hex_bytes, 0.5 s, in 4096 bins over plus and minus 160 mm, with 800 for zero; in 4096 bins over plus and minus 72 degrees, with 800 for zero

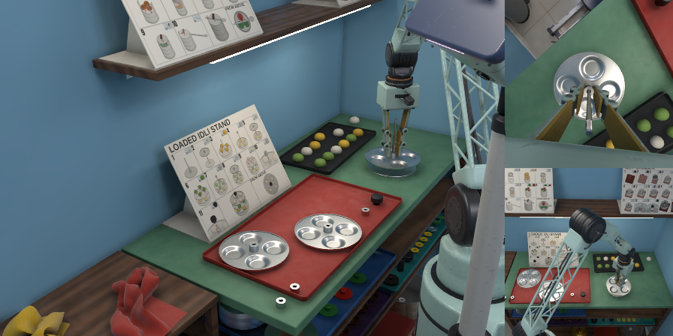R 472 824 1840, 0 100 0, -99 0 -16, 25. Camera 1715, -1 43 90, 100 2 0

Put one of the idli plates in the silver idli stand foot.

7FF802806800800800B6A
